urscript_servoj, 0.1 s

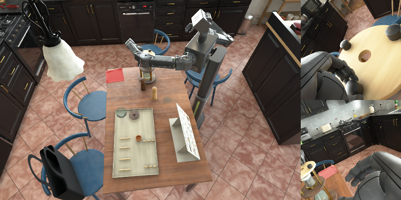R joints -50 43 68 130 121 -67 22, 301 -343 448, 8 86 -50, 100 -9 0, 27, tips 13 20 105, 18 59 106, 3 59 106, -11 60 102, -23 61 92. L joints 90 32 -97 65 128 -71 -75, 578 123 347, 0 1 -100, 17 99 1, 20, tips 13 -23 104, 20 -55 105, 5 -56 105, -9 -36 47, -18 -35 43. Torso joints 862. Base. Camera -268 1220 1516, 32 -49 -81, -84 -55 0
servoj([-0.8665, 0.7524, 1.1782, 2.2663, 2.1033, -1.1626, 0.3776]) # right
rq_move(169) # right
set_thumb([0.013, 0.020, 0.105]) # right
set_index([0.018, 0.059, 0.106]) # right
set_middle([0.003, 0.059, 0.106]) # right
set_ring([-0.011, 0.060, 0.102]) # right
set_little([-0.023, 0.061, 0.092]) # right
servoj([1.5666, 0.5615, -1.6946, 1.1376, 2.2370, -1.2384, -1.3098]) # left
rq_move(193) # left
set_thumb([0.013, -0.023, 0.104]) # left
set_index([0.020, -0.055, 0.105]) # left
set_middle([0.005, -0.056, 0.105]) # left
set_ring([-0.009, -0.036, 0.047]) # left
set_little([-0.018, -0.035, 0.043]) # left
set_torso([0.862])
set_base([0.000, 0.000, 0.0000])

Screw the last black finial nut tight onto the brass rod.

servoj([-0.8557, 0.7504, 1.1762, 2.2674, 2.0974, -1.1695, 0.3849]) # right
set_ring([-0.011, 0.059, 0.102]) # right
servoj([1.6430, 0.6772, -1.8049, 1.3770, 2.1349, -0.9236, -0.8529]) # left
rq_move(184) # left
set_thumb([0.013, -0.021, 0.104]) # left
set_index([0.019, -0.057, 0.105]) # left
set_middle([0.005, -0.058, 0.105]) # left
